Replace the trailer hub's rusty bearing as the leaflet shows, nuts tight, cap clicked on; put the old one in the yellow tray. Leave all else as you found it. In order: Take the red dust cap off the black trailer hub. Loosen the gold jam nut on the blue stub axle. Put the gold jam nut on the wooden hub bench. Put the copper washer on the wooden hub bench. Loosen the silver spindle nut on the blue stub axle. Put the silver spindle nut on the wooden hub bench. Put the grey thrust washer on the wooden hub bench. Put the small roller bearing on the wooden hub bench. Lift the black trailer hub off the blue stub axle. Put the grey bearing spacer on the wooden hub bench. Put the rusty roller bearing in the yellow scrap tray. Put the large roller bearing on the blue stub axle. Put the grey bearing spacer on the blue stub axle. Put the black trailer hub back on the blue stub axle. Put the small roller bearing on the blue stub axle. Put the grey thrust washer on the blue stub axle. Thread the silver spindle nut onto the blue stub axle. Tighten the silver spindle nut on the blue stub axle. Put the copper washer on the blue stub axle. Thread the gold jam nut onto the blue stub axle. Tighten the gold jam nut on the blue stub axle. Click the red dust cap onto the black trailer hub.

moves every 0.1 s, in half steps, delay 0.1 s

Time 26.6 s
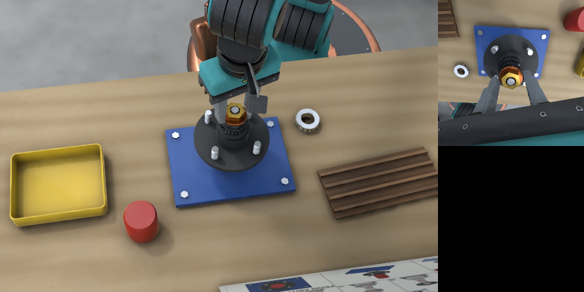C560 R513686371500600500410500456042

hold
hold
R501498503500500500460
R501498503500500500460
R501498503500500500464
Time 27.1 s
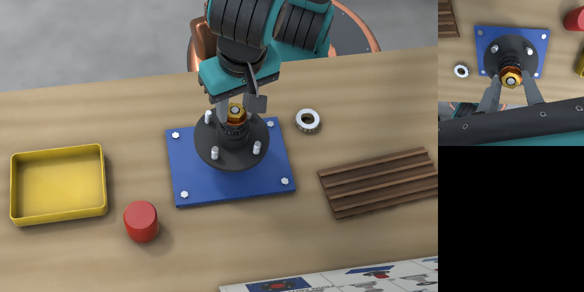C560 R513686371500600500410500456028

hold
R501498503500498500500
R501498503500462500500
R501498503500418500500
R501498503500378500500
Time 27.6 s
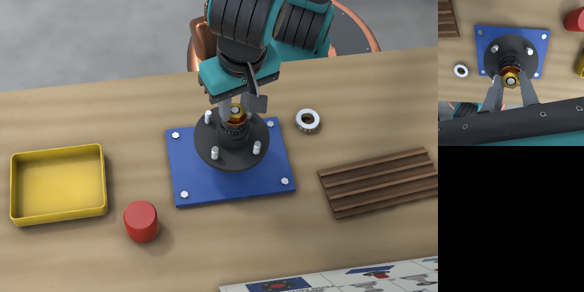C560 R513686371500600500412500453027

R502498501500360500500
R501498501501352501500
R501498502501350502500
R501498502500350500500
